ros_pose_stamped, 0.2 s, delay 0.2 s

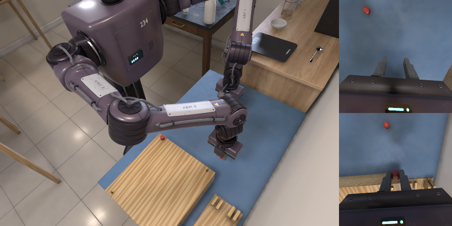R 524 -26 139, 0 0 -100, 100 1 0, 19. L 399 212 130, 0 0 -100, -100 -1 0, 40. Base. Camera 653 -364 901, -45 39 -80, 75 65 -10
right_pose: {position: {x: 0.5244, y: -0.0258, z: 0.1392}, orientation: {x: 0.703, y: 0.711, z: 0.000, w: 0.000}}
right_gripper: {position: 0.0190}
left_pose: {position: {x: 0.3995, y: 0.2117, z: 0.1302}, orientation: {x: -0.710, y: 0.704, z: 0.000, w: 0.001}}
left_gripper: {position: 0.0396}
base: {forward: 0.0000, left: 0.0000, turn_left: 0.000}

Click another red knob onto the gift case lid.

right_pose: {position: {x: 0.4942, y: -0.0753, z: 0.1540}, orientation: {x: 0.703, y: 0.711, z: -0.002, w: -0.001}}
right_gripper: {position: 0.0000}
left_pose: {position: {x: 0.4109, y: 0.2000, z: 0.1290}, orientation: {x: -0.711, y: 0.704, z: 0.000, w: 0.002}}
base: {forward: -0.0001, left: 0.0000, turn_left: 0.000}
